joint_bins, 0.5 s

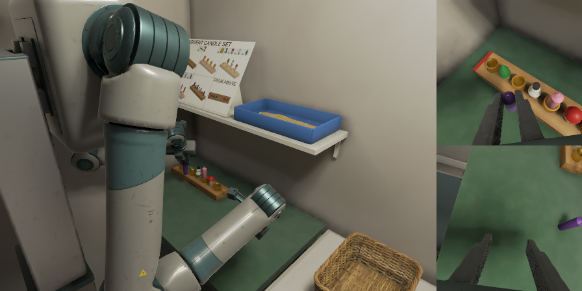R joints -20 8 11 124 40 -96 -92, 336 -213 97, 18 47 -87, 98 1 21, 59. L joints 1 18 -33 119 -21 -101 73, 478 267 132, 44 43 -79, 70 -72 0, 21. Torso joints 915. Base. Camera -149 -649 705, 61 68 -41, 74 -67 0

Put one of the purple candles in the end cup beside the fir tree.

128 128 128 128 128 128 128 117 135 137 159 111 144 133 132 31 128 128 128 128
